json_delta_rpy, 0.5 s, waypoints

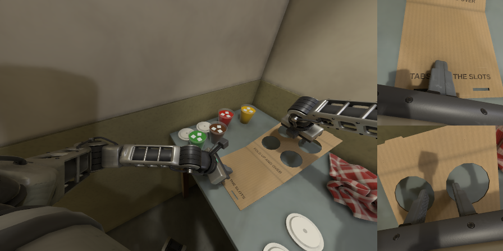R 636 -237 84, 43 -38 -82, -67 -75 0, 42. L 415 -6 18, 45 -57 -68, -79 -62 0, 0. Base. Camera 116 33 472, 69 29 -66, 39 -92 0

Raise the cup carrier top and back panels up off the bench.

{"right": {"position": {"x": 11.4, "y": -10.2, "z": -18.1}, "rotation": {"roll": -0.5, "pitch": -0.3, "yaw": 0.0}}, "left": {"position": {"x": -1.1, "y": 2.0, "z": -11.7}, "rotation": {"roll": 1.2, "pitch": 1.3, "yaw": 0.2}}, "base": {"forward": 0.0, "left": 0.1, "turn_left": 0.0}}
